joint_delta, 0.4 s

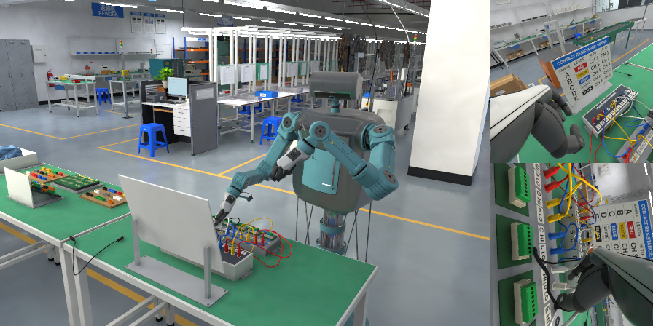R joints 11 27 -19 105 12 -53 -25, 511 -262 72, 40 -39 -83, 74 67 4, 20, tips 16 23 124, 15 71 126, 6 44 74. L joints 68 33 -36 105 62 -95 61, 520 131 383, -12 -45 -89, -99 -2 14, 11, tips 17 -29 106, 17 -65 108, 6 -43 74. Torso joints 380. Base. Camera 1469 1046 832, -62 -73 -28, -76 65 1

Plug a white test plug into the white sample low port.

R510519514602518396515496t500503500i500497500m500500499 L500500500500500500500501t500500500i500500499m500500499 B500500500
